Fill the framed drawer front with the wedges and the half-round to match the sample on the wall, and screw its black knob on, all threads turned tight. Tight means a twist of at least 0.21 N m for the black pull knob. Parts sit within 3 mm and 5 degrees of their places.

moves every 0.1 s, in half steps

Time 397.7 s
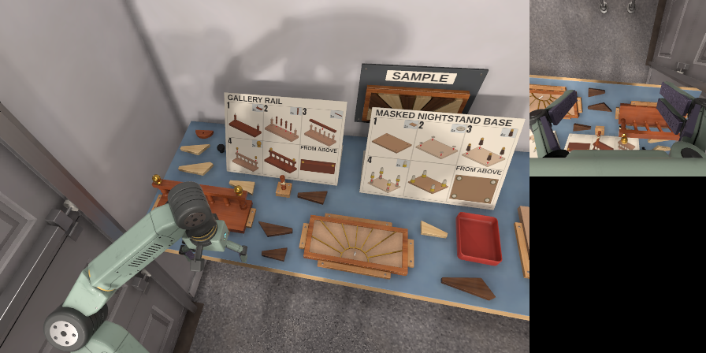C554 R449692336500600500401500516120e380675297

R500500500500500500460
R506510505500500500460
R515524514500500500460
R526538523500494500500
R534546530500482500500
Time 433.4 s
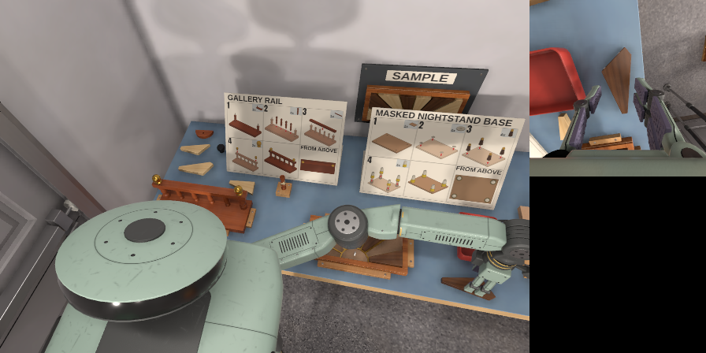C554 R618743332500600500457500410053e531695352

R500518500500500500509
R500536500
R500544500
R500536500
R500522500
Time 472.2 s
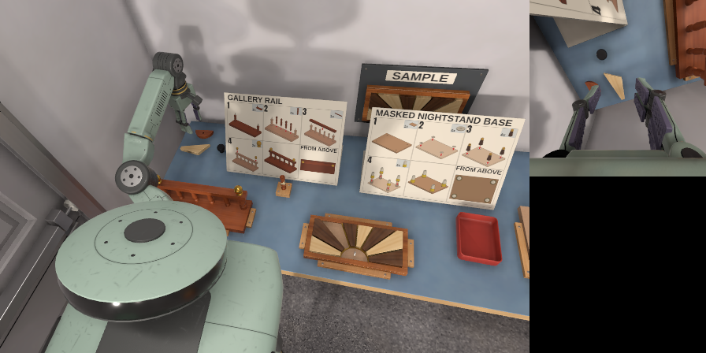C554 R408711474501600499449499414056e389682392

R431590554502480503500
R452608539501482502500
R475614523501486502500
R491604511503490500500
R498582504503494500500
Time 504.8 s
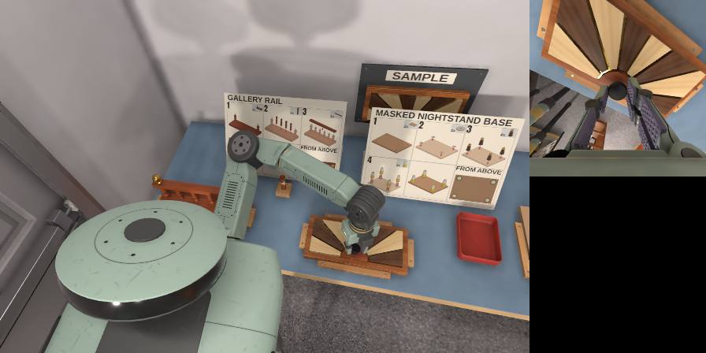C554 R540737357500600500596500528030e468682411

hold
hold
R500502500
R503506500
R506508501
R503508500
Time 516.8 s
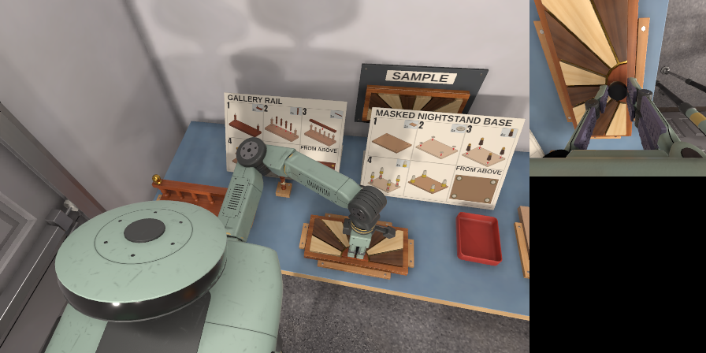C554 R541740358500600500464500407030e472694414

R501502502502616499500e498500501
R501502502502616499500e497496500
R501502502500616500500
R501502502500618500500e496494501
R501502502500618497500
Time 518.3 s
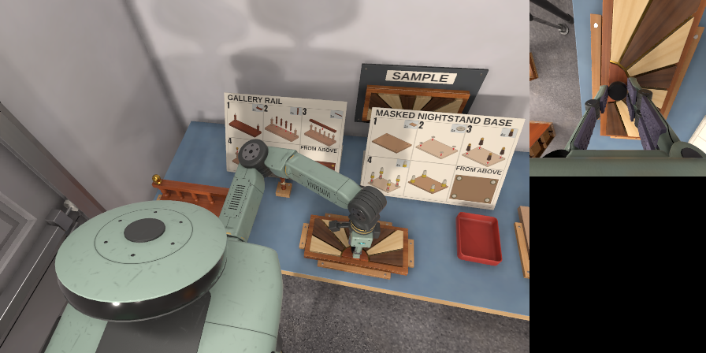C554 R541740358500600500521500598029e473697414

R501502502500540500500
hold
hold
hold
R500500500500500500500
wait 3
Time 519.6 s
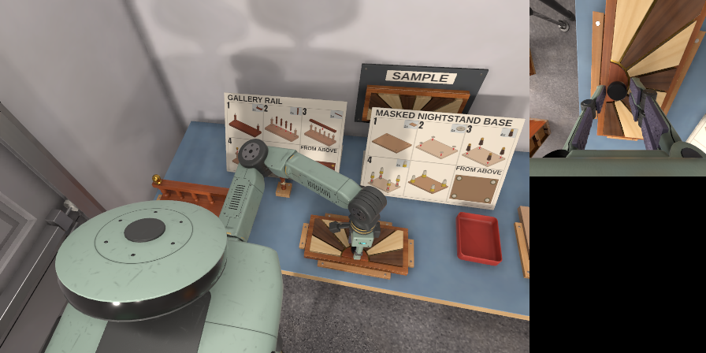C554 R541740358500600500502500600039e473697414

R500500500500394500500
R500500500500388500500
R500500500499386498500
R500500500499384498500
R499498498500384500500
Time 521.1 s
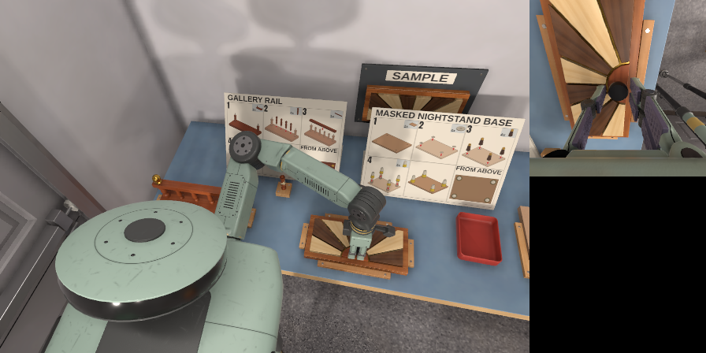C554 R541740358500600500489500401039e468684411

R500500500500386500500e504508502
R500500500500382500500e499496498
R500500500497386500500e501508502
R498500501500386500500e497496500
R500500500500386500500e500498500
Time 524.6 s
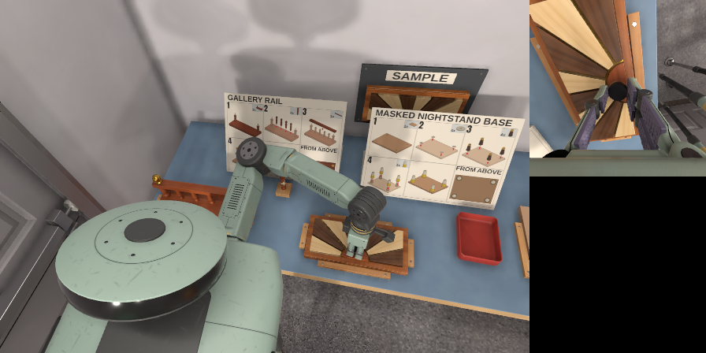C554 R541740358500600500449500414030e472694414

R500502500500610500500e498500501
R500502500500610500500e498500501
R500502500500604500500
R500502500500582500500e498500501
R500502500500554500500e492482499
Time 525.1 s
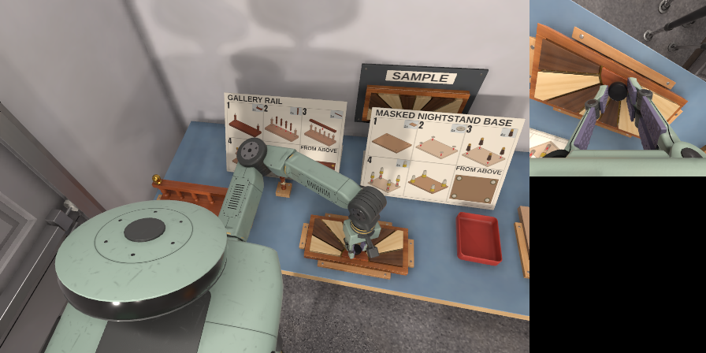C554 R541740358500600500402500481030e472695414

R500502500500538500500
R501502502500536500500
R501502502500536500500
R501502502502540499500
R501502502502564499500e496496501
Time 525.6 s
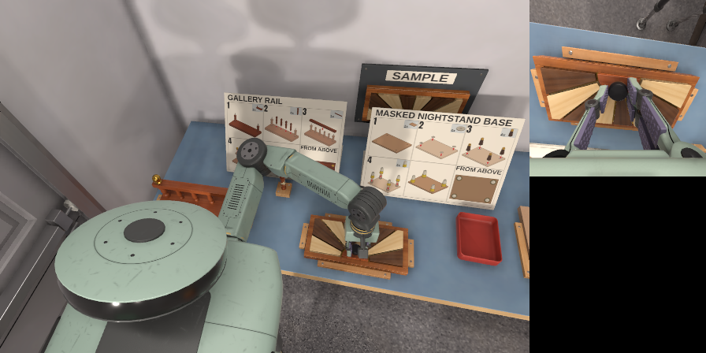C554 R541740358500600500401500516030e472695414

R501502502500590500500e496494501
R501502502500604500500
R501502502500606500500e498500501
R501502502502608499500e496496501
R501502502502608499500e497502502
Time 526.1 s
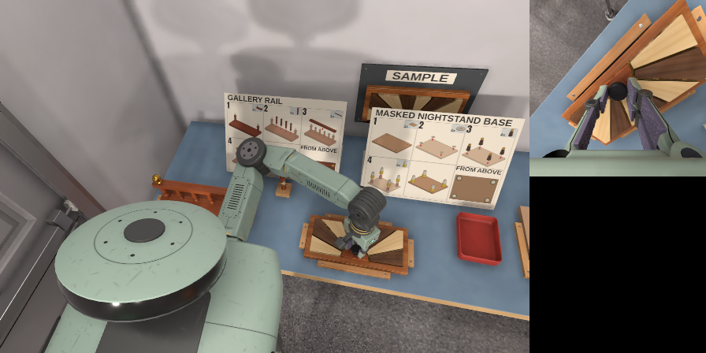C554 R541740358500600500454500589030e472694414

R501502502500608500500e498500501
R501502502500606500500
R501502502502588499500
R501502502500568500500
R501502502500540500500
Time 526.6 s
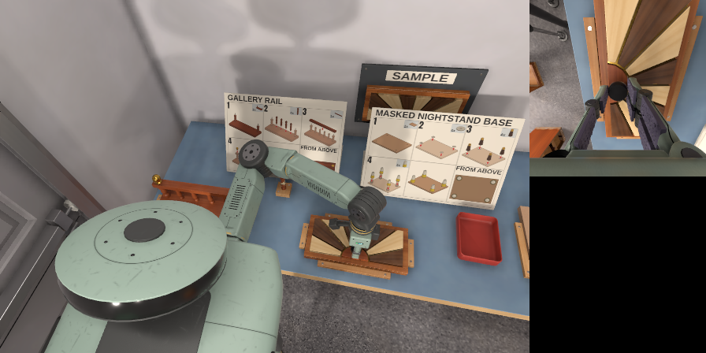C554 R541740358500600500529500596030e473697414

R501502502502516499500
hold
hold
R501502502500494500510
R501502502500486500509
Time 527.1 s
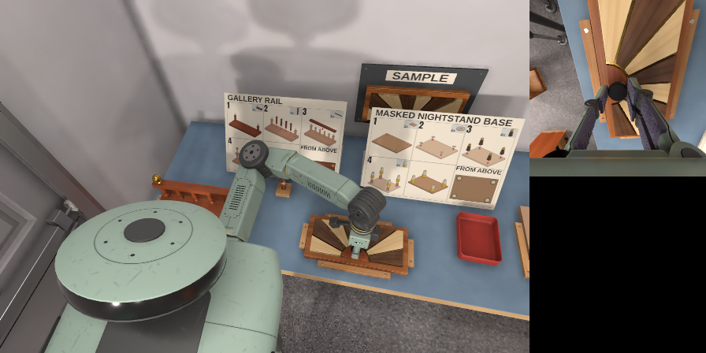C554 R541740358500600500530500595033e473698414

R501500502500464500500
R500500500502440499500
R500500500502414499500
R500500500500398500500e485458493
R500498500499388498500
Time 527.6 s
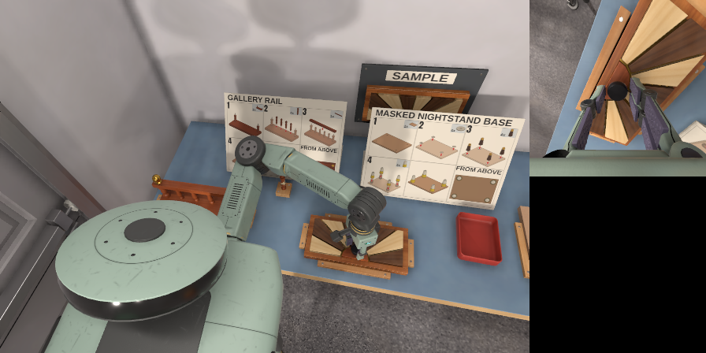C554 R541741358500600500464500593039e471692413

R500500500499384498500
R500500500499386498500
R500500500498384501500e493474493
R500498500498384501500e498490497
R500500500498384501500e501504502
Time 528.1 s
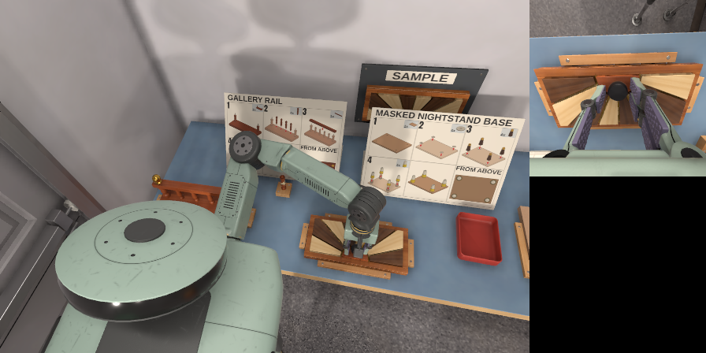C554 R541740358500600500401500517039e468684411

R500500500500386500500e498500501
R500500500500384500500e501504502
R500500500500384500500e500500500
R500500500500386500500e501506502
R500500500500384500500e500500500
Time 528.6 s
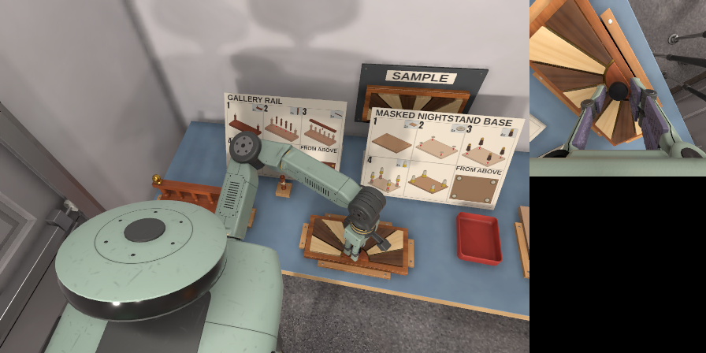C554 R541740358500600500433500425039e468684411

R500500500500384500500e501504502
R500500500500382500500e500500500
R500500500500384500500e496492498
R500500500500384500500e499496498
R500500500500386500500e500500500
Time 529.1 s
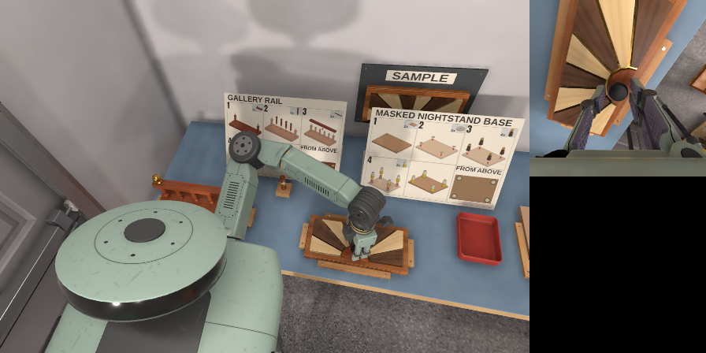C554 R541740358500600500529500404039e468684411

R500500500500386500500e501506502
R500500500500384500500e500498500
R500500500500386500500e501504502
R500500500500382500500e500498500
R500500500500386500500e501506502
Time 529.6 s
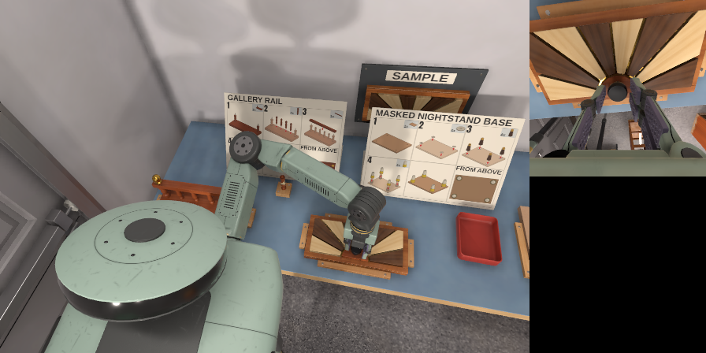C554 R541740358500600500597500477039e468684411

R500500500500388500500
R500500500500408500500e494482495
R500500500500430500500
R500500500500460500500
hold
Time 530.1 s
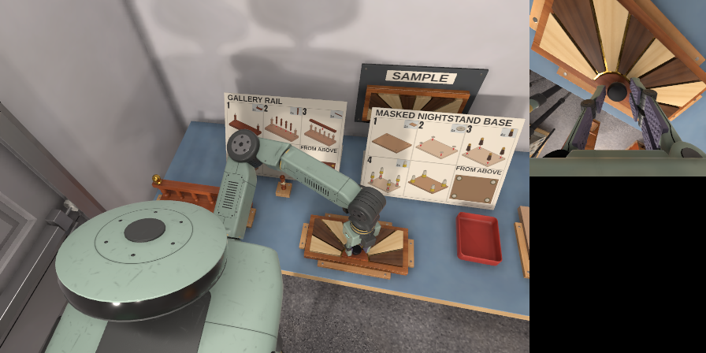C554 R541740358500600500592500538039e467681410

hold
hold
R500500500499502498488
R500500500500508500500
R500500500500524500500
R502500499500544500500
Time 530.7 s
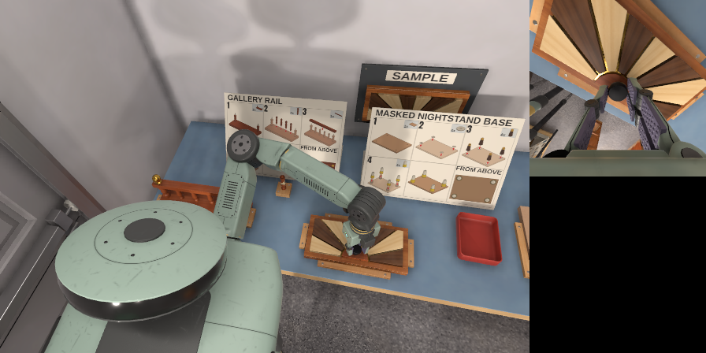C554 R541740358500600500595500532030e467681410

R503500500500572500494
R502500499500594500500
R502502499500606500500
R502502499500612500500e514548512
R500502500500610500500
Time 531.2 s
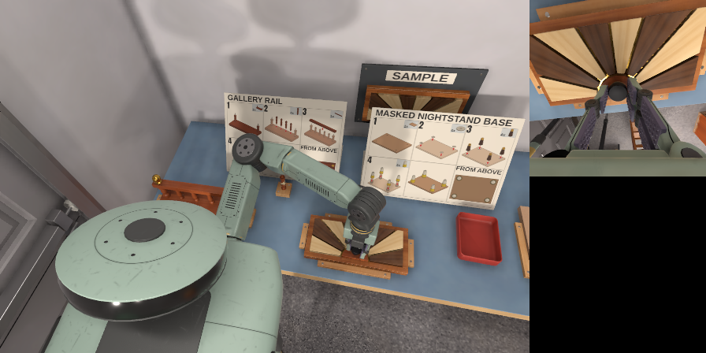C554 R541740358500600500589500455030e470690413

R500502500500610500500
R500502500500608500500e504510502
R500502500500610500500
R500502500500608500500e501508502
R500502500500608500500e499496498
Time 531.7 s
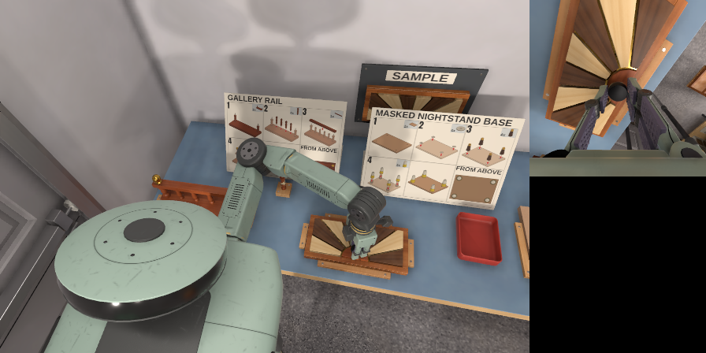C554 R541741358500600500513500401030e472695414

R500502500500606500500
R500502500500608500500e500500500
R500502500500610500500e500500500
R500502500500610500500
R498502501502606499500e497496500
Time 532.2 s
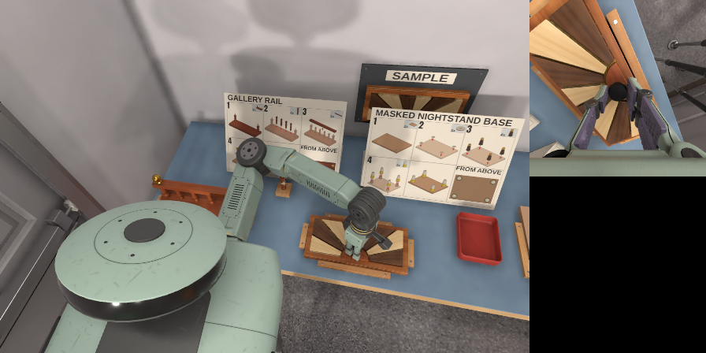C554 R541741358500600500426500433030e472695414

R498502501502608499500
R500502503502610499500e500502500
R501502502500610500500e499494498
R501502502500610500500
R501502502502608499500e499494498
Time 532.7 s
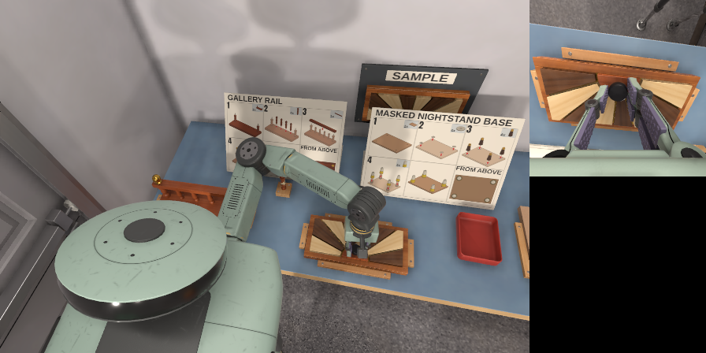C554 R541741358500600499402500522030e471695414

R501502502502608499500e499494498
R501502502502608499500e500500500
R501502502502608499500e502500499
R501502502502610499500
R501502502502608499500e502500499
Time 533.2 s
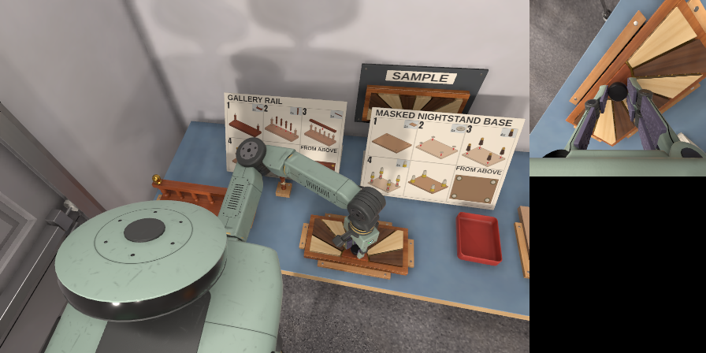C554 R541741358500600500463501593030e472695414

R501502502502604499500e499494498
R501502502502588499500
R501502502502570499500
R503502500502540499500
hold
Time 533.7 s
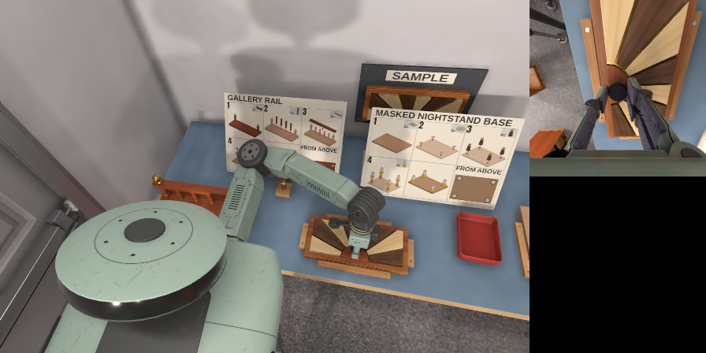C554 R541741358500600499530500595030e472697414

R503502500502502499500
hold
R500500500500500500500
hold
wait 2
R503502500500494500510
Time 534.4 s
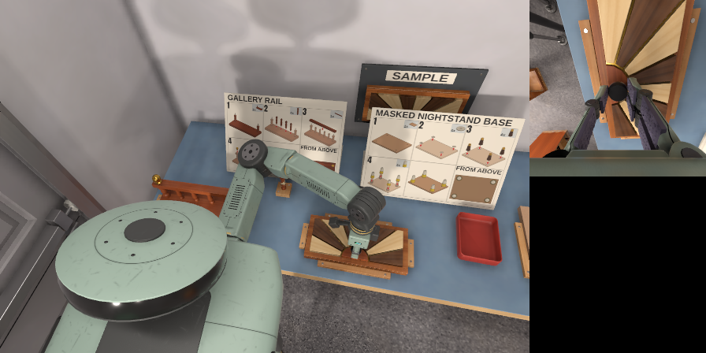C554 R541741358500600500532500595030e472697414

R503502500500486500509
R501500502500464500500
R500500500500442500500
R500500500500414500500
R500500500500396500500
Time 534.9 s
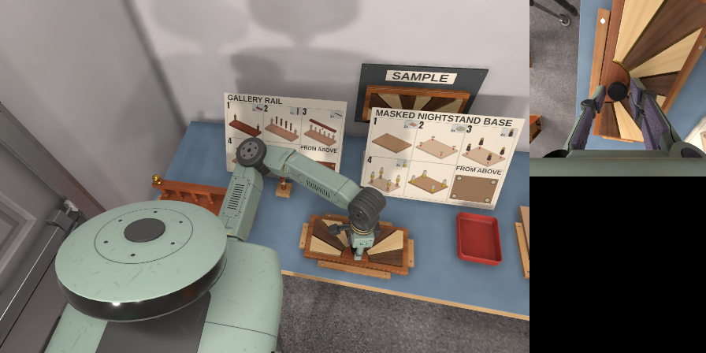C554 R541741358500600500493500600039e471693413

R498500501500386500500
R500500500500384500500
R500498500500384500500
R500498500500382500500e494480495
R500500500499384498500e495488496
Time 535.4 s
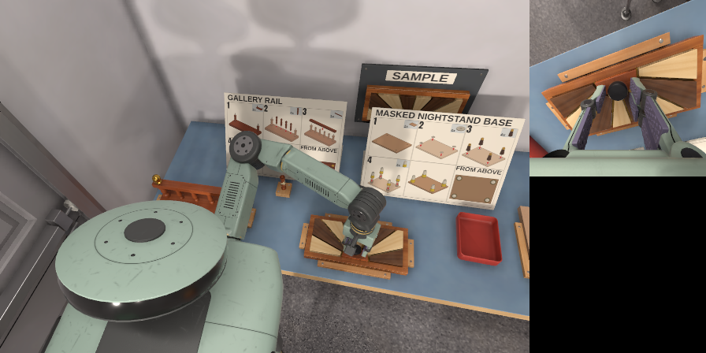C554 R541741358500600501411500546039e468684411

R500502500499386498500e500508503
R500500500500386500500e498500501
R500500500498386501500e502510503
R500500500500384500500e499494498
R500500500500386500500e502508503
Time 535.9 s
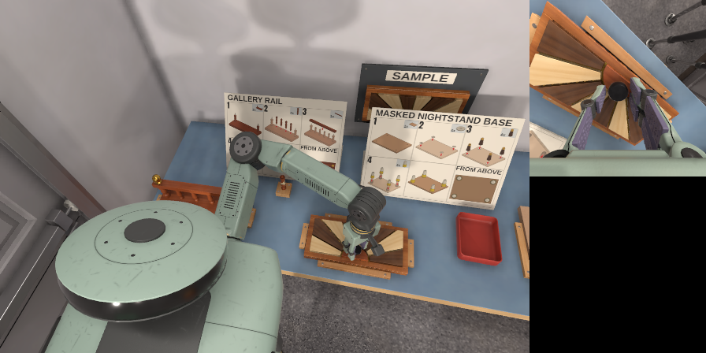C554 R541741358500600500414500448039e468684411

R500500500500384500500
R502500499499386498500e498500501
R500500500500384500500e497498500
R500500500498384501500e501508502
R500500500500386500500e500500500
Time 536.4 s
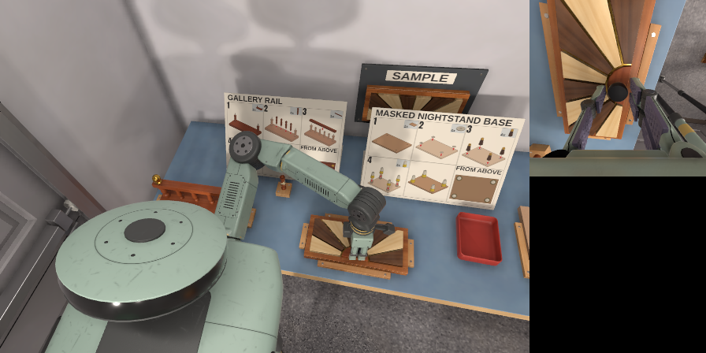C554 R541741358500600500501500400039e468684411

R500500500500386500500e501504502
R500500500500386500500e500500500
R500500500500384500500e501504502
R500500500500384500500e500500500
R499500498500384500500e499492498
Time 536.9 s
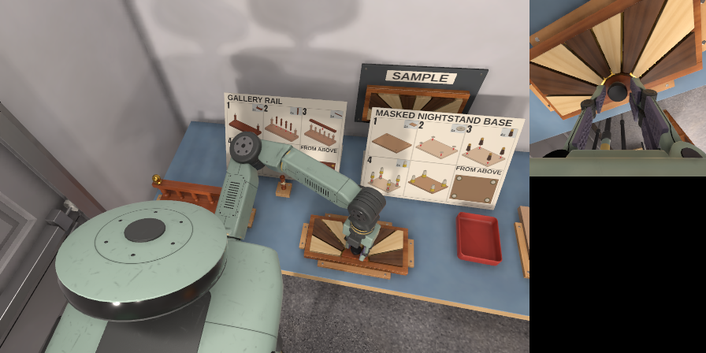C554 R541741358500600500586500448039e468685411

R500500500500384500500e500498500
R500500500500386500500
R500500500498406501500
R500498500500428500500e491474491
R500500500499462498500
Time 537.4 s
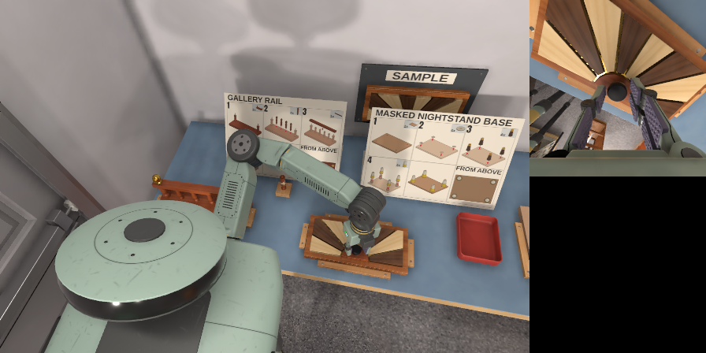C554 R541741358500600500594500533039e467680410

R500502500500486500500
hold
hold
R500500500500502500488
R500500500500508500500
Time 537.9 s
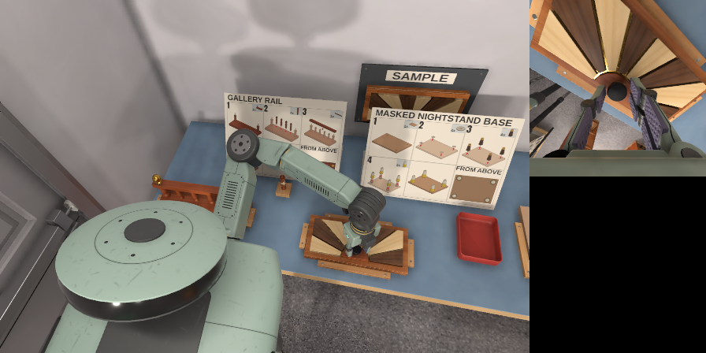C554 R541741358500600500592500539037e467680410

R500500500500524500500
R500500500500544500500
R501500502500572500494
R501500502500594500500
R501500502500604500500e512546513
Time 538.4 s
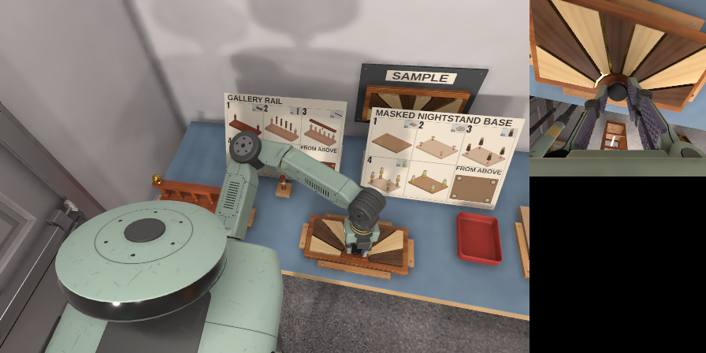C554 R541741358500600500600500491030e469685411

R501500502500608500500
R501500502500610500500
R501500502500608500500
R501500502500608500500
R501500502500610500500e501506502
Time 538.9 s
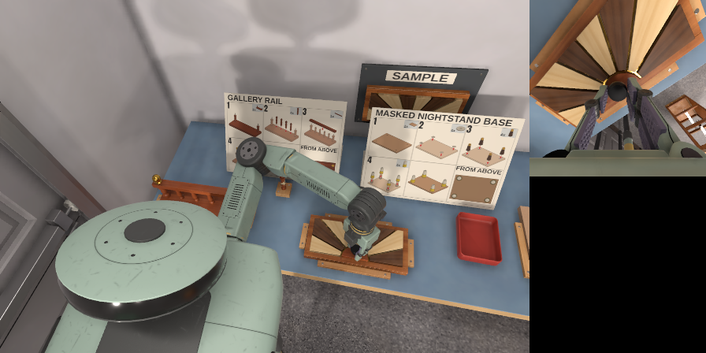C554 R541741358500600500550500414030e472695414

R501500502500610500500
R501500502499608498500e494490499
R501500502499608498500
R501500502500610500500e501506502
R503500500500608500500e497494500
